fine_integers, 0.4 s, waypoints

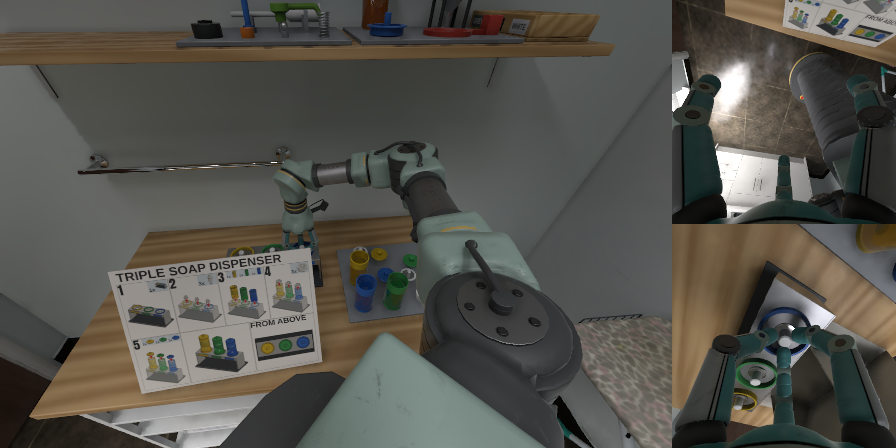R 507 -406 127, 0 0 -100, -74 68 0, 19, tips 0 -17 146, 16 9 145, -15 8 146. L 430 141 483, 0 0 -100, 0 -100 0, 142, tips 0 82 147, 71 -41 147, -71 -41 147. Base. Head -50 41. Camera 81 -66 692, 48 -57 -66, -76 -65 0
50672,-40550,12741,-12647,28726,12,1882,0,-1710,14621,1594,927,14537,-1461,806,14587,42996,14098,48264,-31406,-12,35,14210,0,8201,14657,7110,-4104,14652,-7109,-4105,14653,0,0,0,-8667,7211

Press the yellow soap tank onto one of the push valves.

45378,-43480,17516,-12639,28722,-2,4699,0,-3537,14621,3062,1768,14603,-3074,1752,14585,42993,14103,48276,-31421,-12,21,14210,0,8202,14656,7110,-4104,14652,-7109,-4104,14653,-6,-12,-1,-8649,7210
